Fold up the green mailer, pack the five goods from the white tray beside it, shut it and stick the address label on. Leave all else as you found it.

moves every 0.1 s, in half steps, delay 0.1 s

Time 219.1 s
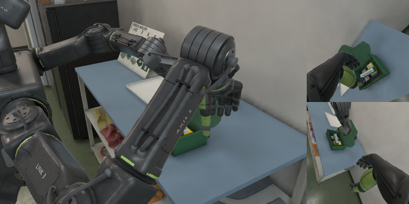C529 R532576372507600503539495592068t515505625i521588625m504588625r488588622l472590609e477576311 L518602450486595528411500455041t515482625i521425626m504425625r488424621l473422609e454560486

hold
hold
hold
hold
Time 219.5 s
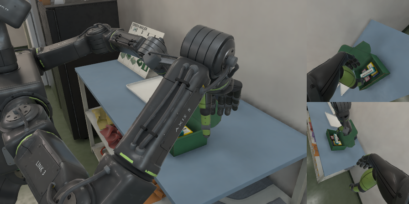C529 R532576372507600503539495592068t515505625i521588625m504588625r488588622l472590609e477576311 L518602450486595528411500455041t515482625i521425626m504425625r488424621l473422609e454560486

hold
R495524536500492500500t500511500i500488500m500488500r500489500l500487500 L502488526490500497500t500502500i500497500m500497500r500497500l500497500
R494550569499482502500 L507478548481498493500e482480554
R493560588497478501500t500511500m500489500r500490500l500490500 L508474563478498491500e475478566
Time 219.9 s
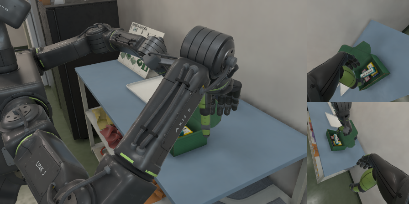C529 R532578375507600503537495593064t515507625i521585626m504586625r488586622l473587609e477576312 L518601452487596525411500455042t515482625i521425626m504425625r488424621l473422609e453560488

R493560588497480501500t500503500m500496500 L507474564477498493500e476492564
R493560584499480502500t500502500 L508474560477498493500
R492560581499478502500i500498500m500499500 L508474558478498491500
R492560581500478500500t500508498i499495499m500498499 L508476558478500491500
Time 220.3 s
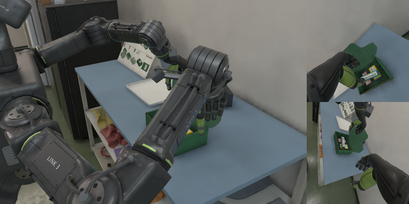C529 R531592393504600502522497598044t515517625i521576625m504575625r488576622l473578609e483578317 L521596465492599509411497454046t515484625i521423626m504422625r488422621l473420609e448558503

R493560584500480500500t500501500i499500500m500500499 L508476560477500493500
R492560586499480502500i500501500m500501500 L507476562479498494500
R493560584499480502500e542514553 L507476562479498492500
R493560584499480502500t500499500e541512557 L508476560478498491500
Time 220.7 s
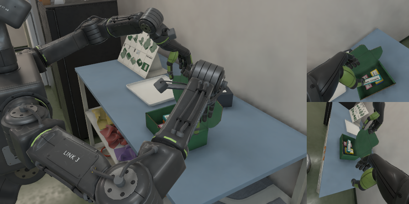C529 R529607414503600501504498600041t515519624i521574625m504575625r488576622l473577609e494581328 L524591478499600491411495454046t515484625i521423626m504422625r488422621l473420609e441561517

R493560584500480500500 L508476560478498491500
R493562584500478500500 L508476560478498491500
R493560584500478500500 L510476559477498493500
R493560584499480502500 L516480560479498492500
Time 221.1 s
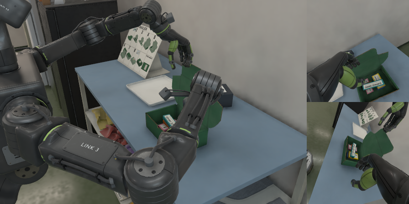C529 R528620432501600501488499599042t515518624i521575625m504575625r488576622l473577609e502586343 L526586490506596474411493454046t515484625i521423626m504422625r488422621l473420609e436565524

R494560582497480501500 L524486559483498494500
R496560583498480499500 L535494550488500496500
R499558580500482500500 L545502539493500496500
R508546563500490500500e511516571 L541506525
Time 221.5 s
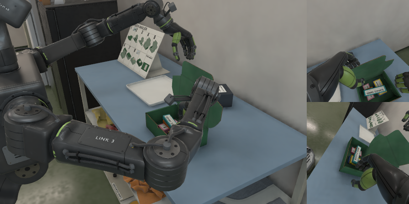C529 R527634450500600499473501596042t515518624i521575625m504575625r488576622l473577609e507593361 L533584501509593463411491455046t515484625i521423626m504422625r488422621l473420609e438567522

R515532541501496498500 L529506517
R511512519 L512500506
hold
R498496499 L496496498
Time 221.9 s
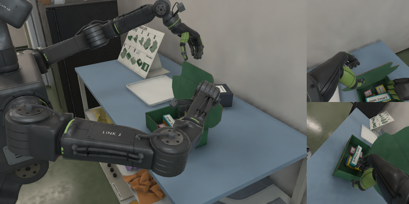C529 R529640457500600499470501595042t515518624i521575625m504575625r488576622l473577609e507594367 L539585505510592462411491455046t515484625i521423626m504422625r488421621l473420609e441567519

hold
hold
hold
R500498500 L498498499
R500498500
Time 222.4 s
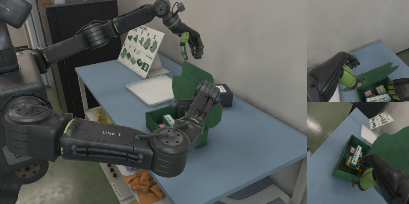C529 R530640457500600500470500595042t515518624i521575625m504575625r488576622l473577609e507594367 L539585505510592463411491454046t515484625i521423626m504422625r488421621l473420609e441567519

hold
hold
R500516500 L498516490e502504501
R500532500 L500536482
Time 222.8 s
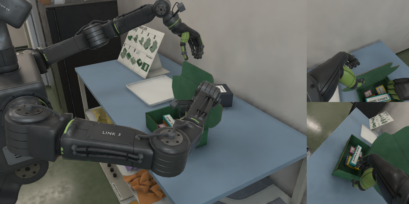C529 R530641457501600500470500595042t515518624i521575625m504575625r488576622l473577609e507595368 L539586504510592463411491454046t515484625i521423626m504422625r488421621l473420609e441567519

R501542498 L501544480
R501540498 L502542483
R501530498 L500532487501500498500
R500520500 L498522490
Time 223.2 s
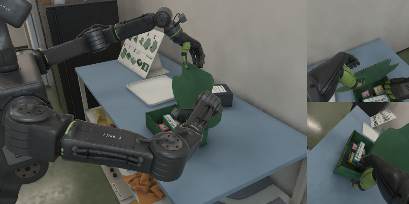C529 R531650457500600500470500595042t515518624i521575625m504575625r488576622l473577609e506599368 L540595500510592463411491454046t515484625i521423626m504422625r488421621l473420609e441572520

L496510494
R498502499
hold
Rt500505500i500495500m500495500r500494500l500496500 Lt500494500i500505500m500505500r500505500l500504500
hold
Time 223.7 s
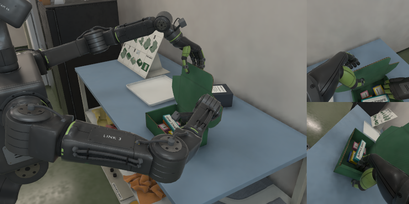C529 R531652457500600500470500595042t515518624i521575625m504575625r488576622l473577609e506599368 L540597499510592463411492454046t515484625i521423626m504422625r488422621l473420609e441573521

Rt500505500i500495500m500495500r500494499l500496500 Lt500494500i500505500r500505500l500504500
Rt500504500i500495500m500495500r500494499l500495500 Lt500495500i500506500m500505500r500505500l500504500
Rt500504500i500495500m500495500r500494500l500495500 Lt500496500i500506500r500505500l500504500
Rt500504500i500495500m500495500l500495500 Lt500496500i500506500m500504500r500505500l500504500
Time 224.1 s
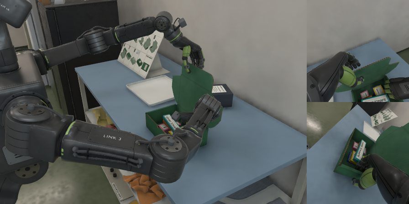C529 R531652457500600500470500595029t515524624i521568625m504569625r488568621l473571609e506599368 L540597499510592463411492454032t515476625i521430626m504429625r488428621l473425609e441573521

Rt500504500i500495500m500495500r500496500l500495500 Lt500495500i500506500m500504500r500505500l500505500
Rt500504500i500495500m500495500r500495500l500495500 Lt500495500i500506500m500504500r500505500l500505500
Rt500505500i500495500m500495500r500495500l500495500 Lt500495500i500506500m500504500r500505500l500505500
Rt500505500i500495500m500495500r500495500l500495500 Lt500495500i500506500m500504500r500505500l500505500
